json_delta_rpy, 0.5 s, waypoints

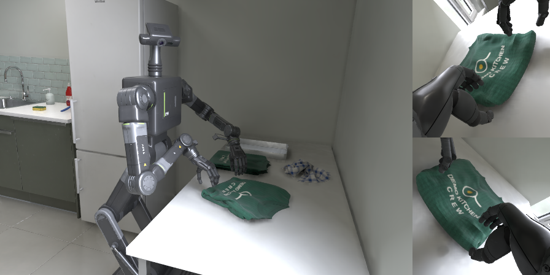R 262 12 872, 11 -1 -99, 99 -1 11, 57, tips 15 11 124, 21 83 126, 4 83 126, -13 83 122, -27 85 110. L 349 204 872, 6 -9 -99, -53 84 -11, 58, tips 15 -10 124, 21 -83 126, 4 -83 125, -13 -84 122, -27 -85 109. Base. Camera 645 -1245 1450, -29 92 -26, 95 31 4

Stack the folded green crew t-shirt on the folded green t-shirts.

{"right": {"position": {"x": 72.6, "y": -45.1, "z": 55.3}, "rotation": {"roll": 0.4, "pitch": 5.9, "yaw": 10.3}, "thumb": {"thumb_x": 0.0, "thumb_y": 0.1, "thumb_z": 0.0}, "index": {"index_x": -0.2, "index_y": -0.5, "index_z": -0.5}, "middle": {"middle_x": 0.7, "middle_y": 0.2, "middle_z": -0.6}, "ring": {"ring_x": 0.0, "ring_y": 0.2, "ring_z": 0.0}, "little": {"little_x": 0.1, "little_y": 0.0, "little_z": 0.0}}, "left": {"position": {"x": 33.5, "y": -25.9, "z": 55.6}, "rotation": {"roll": 5.3, "pitch": 3.4, "yaw": 12.4}, "grip": 0.61, "thumb": {"thumb_x": -0.2, "thumb_y": -0.1, "thumb_z": 0.0}, "index": {"index_x": 0.2, "index_y": -0.4, "index_z": -0.6}, "middle": {"middle_x": 0.5, "middle_y": 0.2, "middle_z": -0.1}, "ring": {"ring_x": 0.0, "ring_y": -0.2, "ring_z": 0.0}, "little": {"little_x": 0.3, "little_y": 0.0, "little_z": -0.2}}}
